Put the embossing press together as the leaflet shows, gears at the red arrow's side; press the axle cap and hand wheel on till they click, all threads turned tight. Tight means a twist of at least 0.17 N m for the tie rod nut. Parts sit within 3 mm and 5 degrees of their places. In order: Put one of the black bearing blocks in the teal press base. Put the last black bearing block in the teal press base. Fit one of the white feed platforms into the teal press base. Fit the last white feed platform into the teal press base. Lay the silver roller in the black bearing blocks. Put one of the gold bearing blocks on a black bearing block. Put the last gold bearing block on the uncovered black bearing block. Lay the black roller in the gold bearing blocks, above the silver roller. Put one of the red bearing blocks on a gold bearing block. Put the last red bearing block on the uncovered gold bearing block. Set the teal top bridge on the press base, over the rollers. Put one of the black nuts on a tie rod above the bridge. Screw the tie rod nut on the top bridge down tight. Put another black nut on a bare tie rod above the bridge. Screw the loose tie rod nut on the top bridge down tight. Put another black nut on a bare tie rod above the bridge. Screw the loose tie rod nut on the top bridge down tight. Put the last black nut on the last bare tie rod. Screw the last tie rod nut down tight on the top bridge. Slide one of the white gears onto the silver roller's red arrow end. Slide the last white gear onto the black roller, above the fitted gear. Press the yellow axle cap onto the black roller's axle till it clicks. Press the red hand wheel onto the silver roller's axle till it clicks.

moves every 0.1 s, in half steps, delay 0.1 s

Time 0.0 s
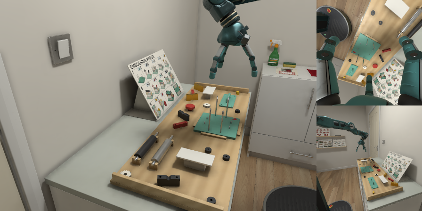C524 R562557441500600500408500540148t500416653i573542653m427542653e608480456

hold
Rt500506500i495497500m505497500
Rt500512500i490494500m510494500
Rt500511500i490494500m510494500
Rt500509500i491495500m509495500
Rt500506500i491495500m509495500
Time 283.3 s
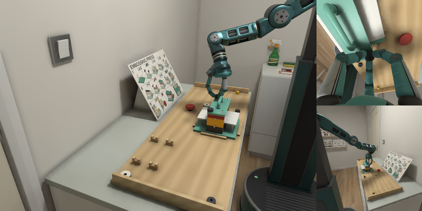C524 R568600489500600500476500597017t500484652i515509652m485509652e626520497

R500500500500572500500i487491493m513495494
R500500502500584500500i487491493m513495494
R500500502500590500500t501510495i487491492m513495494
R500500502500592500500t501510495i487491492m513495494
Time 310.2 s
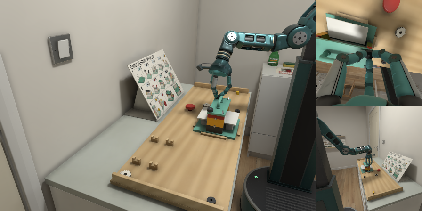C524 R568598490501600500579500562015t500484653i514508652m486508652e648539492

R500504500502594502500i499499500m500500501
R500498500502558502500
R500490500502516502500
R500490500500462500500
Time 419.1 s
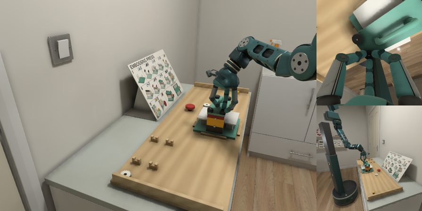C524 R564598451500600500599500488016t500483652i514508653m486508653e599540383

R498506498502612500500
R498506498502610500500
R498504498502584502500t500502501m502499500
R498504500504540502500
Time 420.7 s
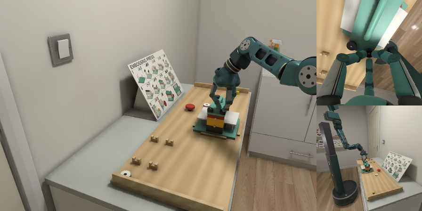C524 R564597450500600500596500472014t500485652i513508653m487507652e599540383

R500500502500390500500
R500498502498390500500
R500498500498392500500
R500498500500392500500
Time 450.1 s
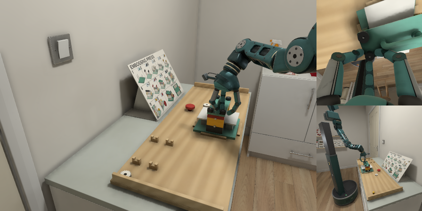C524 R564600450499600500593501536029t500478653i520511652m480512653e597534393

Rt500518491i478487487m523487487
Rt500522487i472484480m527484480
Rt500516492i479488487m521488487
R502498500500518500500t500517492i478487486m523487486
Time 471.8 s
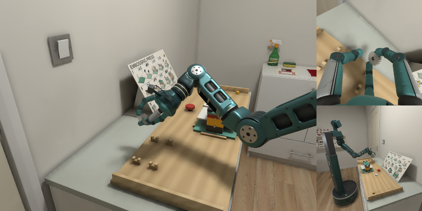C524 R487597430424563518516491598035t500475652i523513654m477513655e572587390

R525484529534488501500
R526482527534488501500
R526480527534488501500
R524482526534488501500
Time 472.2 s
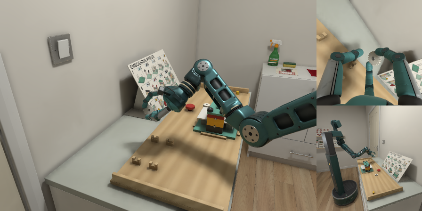C524 R493593437421555527508465593035t500475652i523513654m477513655e575588391

R523482528534490501500
R523484528536490501500
R522488526536490501500
R524488526534490501500
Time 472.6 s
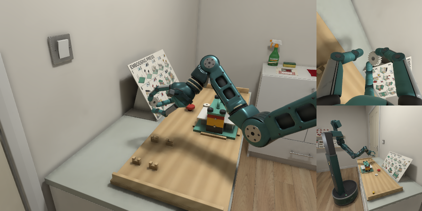C524 R498589443418545534501441581035t500475652i523513654m477513655e578589392

R524488526534490499500
R524488522534490497500
R526490521534490497500
R528490521535490495500
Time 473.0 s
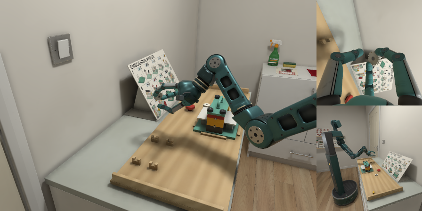C524 R503587448415537537496424565035t500475652i523513654m477513655e580590392

R526490519535490493500
R527490517535488493500
R529488515533488491500
R529488513533488491500
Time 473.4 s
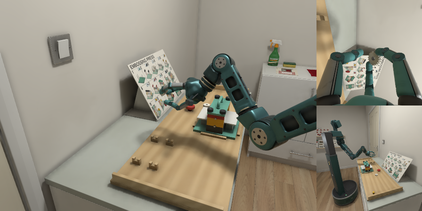C524 R509584452413530539488410542035t500475652i523513654m477513655e583591392

R529490513533488489500
R531490513531488487500
R531488511531488487500
R531488511532488485500
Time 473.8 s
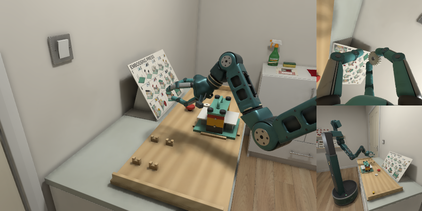C524 R516581456412528537475404514035t500475652i523513654m477513655e586592392

R533488511530488485500
R533486511530490483500
R533488511530490483500
R535490509528490481500
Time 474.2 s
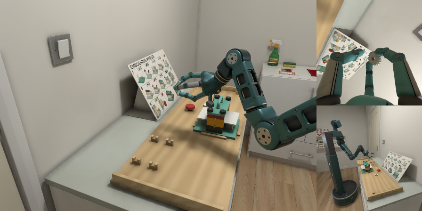C524 R523579458412530536464408489035t500475652i523513654m477513655e588592393

R537492510526490478500
R537490512526490476500
R539490512526490476500
R541492512526490476500
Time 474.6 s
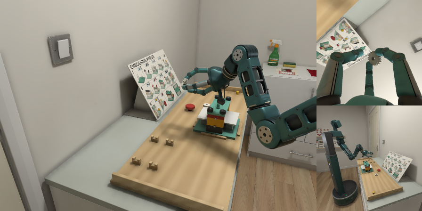C524 R532577460414537536451419467035t500475652i523513654m477513655e589591395

R543492512525492474500
R545496510523494472500
R545498508521494472500
R540500506516494475500
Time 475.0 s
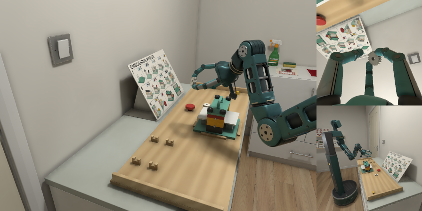C524 R542576463421547538439438450035t500475652i523513654m477513655e591591396

R532500505512496481500
R518502504507498489500
hold
R500500500
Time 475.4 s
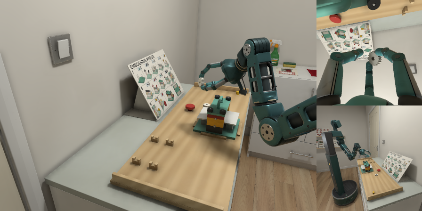C524 R548576464426554540434450444035t500475652i523513654m477513655e591591396

hold
hold
R500492500e500492502
R500480500e500480500
R500466498e502466500
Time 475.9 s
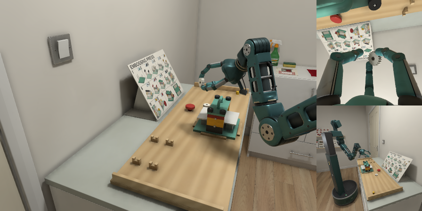C524 R548575464426554540434450444035t500475652i523513654m477513655e591589396

R500456498e500458502
R500448500e499452508
R500452500e499454506
R500460500e500458502
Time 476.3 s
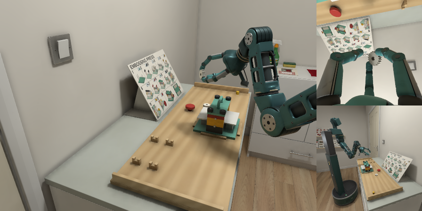C524 R548565464426553540434450444035t500475652i523513654m477513655e591579397

R500462500e502462500
R500460500e502460500
R500460500e502460500
R500460500e500460500
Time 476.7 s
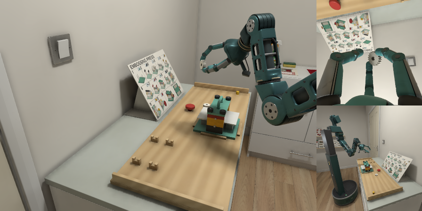C524 R548556464426554540434450444035t500475652i523513654m477513655e591570397

R500462498e502462498
R500462498e502460498
R500460500e502458500
R500462500e502460498
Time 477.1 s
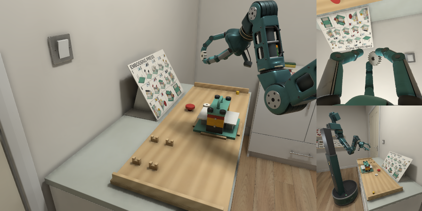C524 R548547464426554540434450444035t500475652i523513654m477513655e591562397

R500474500e503468494
R500488500e503484494
hold
hold
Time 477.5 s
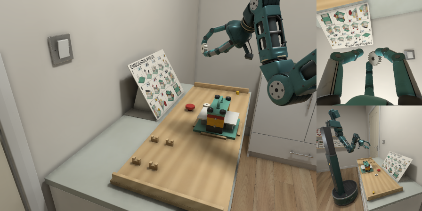C524 R548543464426554540434450444035t500475652i523513654m477513655e592557396

hold
hold
B500500501
B500500507
B500500517
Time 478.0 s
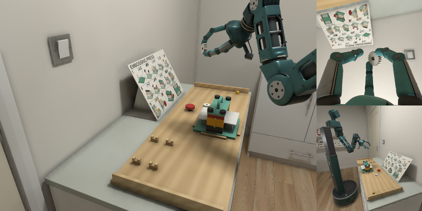C524 R547543464426553540434450444035t500475652i523513654m477513655e591558396

B500500527
R498500498 B500500536
B500500544
R498500498 B500500551
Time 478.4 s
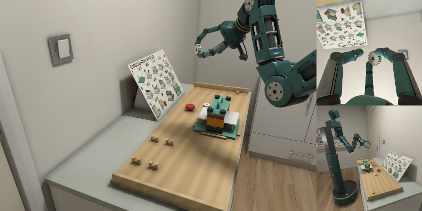C524 R537543456422553533439450438035t500475652i523513654m477513655e586558391

R498498498500498500500 B500500558
B500500565
B500500570
R500500498 B500500574
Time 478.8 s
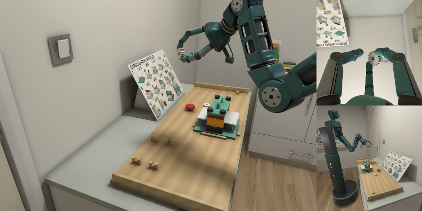C524 R521543440418553520451450429035t500475652i523513654m477513655e580557385

B500500577
B500500579
B500500580
B500500580
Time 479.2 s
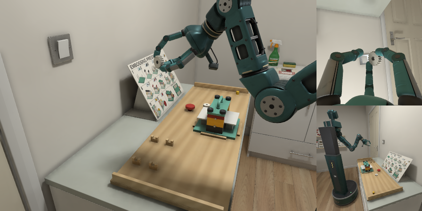C524 R502543411416554500468450419035t500475652i523513654m477513655e573558372

B500500578
B500500575
B500500571
B500500565
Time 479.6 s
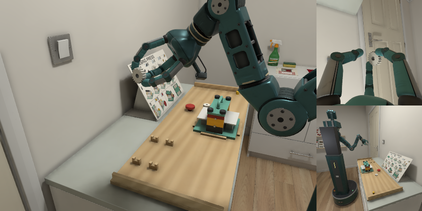C524 R489543375419554478491450414035t500475652i523513654m477513655e568558354

B500500559
B500500552
B500500545
R500500502 B500500537
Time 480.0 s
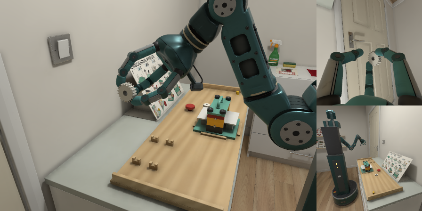C524 R487543353423554465504450413035t500475652i523513654m477513655e567558346

B500500528
B500500518
R500498502 B500500508
B498500502
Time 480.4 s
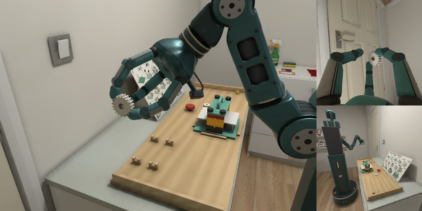C524 R487543340427554458512450414035t500475652i523513654m477513655e568558340

R500500502 B493500500
B487500499
B481500499
B475500500
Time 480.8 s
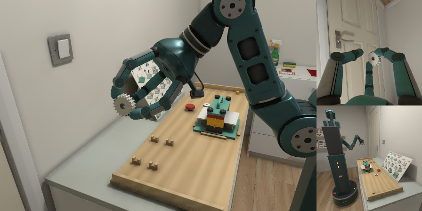C524 R488543343427554458513450414035t500475652i523513654m477513655e570557345

B469500501
B463500501
B458500501
B454500501
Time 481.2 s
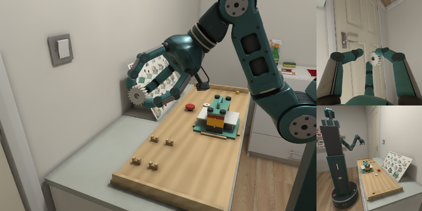C524 R494543356427554458513450414035t500475652i523513654m477513655e576557360

B449500500
B444500500
B441500501
B438500501
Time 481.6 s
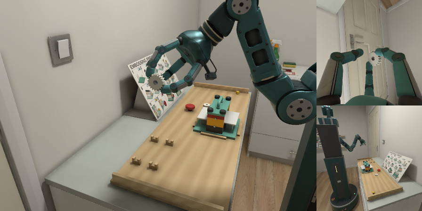C524 R503543377427554458513450414035t500475652i523513654m477513655e586557382

B435500501
B432500501
B430500501
B429500501
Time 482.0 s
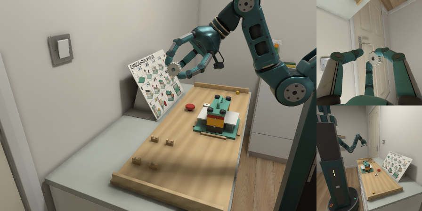C524 R515543404427554458513450414035t500475652i523513654m477513655e598557409

B428500501
B427500501
B427500502
B429500502
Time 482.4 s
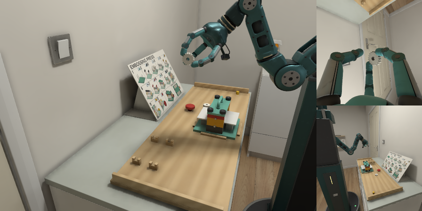C524 R526543429427554457513450414035t500475652i523513654m477513655e607557431

B430500501
R500500498500502500500 B432500501
B434500501
B437500501
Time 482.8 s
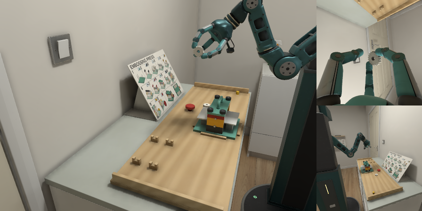C524 R539543457427553458513450414035t500475652i523513654m477513655e620557459

B440500501
B443500501
B448500501
B452500501
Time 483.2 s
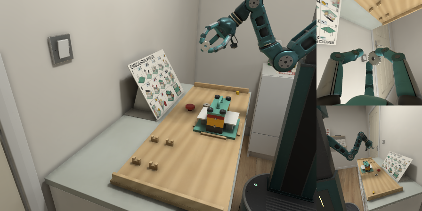C524 R550543484427553457513450414035t500475652i523513654m477513655e632558488

B457500500
B462500500
B468500500
B474500501
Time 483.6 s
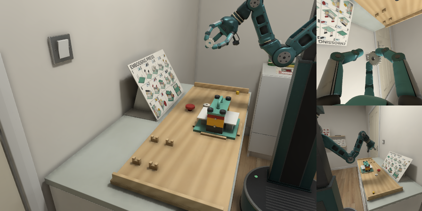C524 R558543501427553457513450415035t500475652i523513654m477513655e639558504

B479500500
B485500500
B491500500
hold
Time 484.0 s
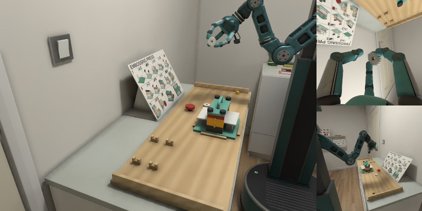C524 R561543509427553457513450415035t500475652i523513654m477513655e642558511

hold
R507528495498500496500
R515556495497500490500
R522580498495502485500
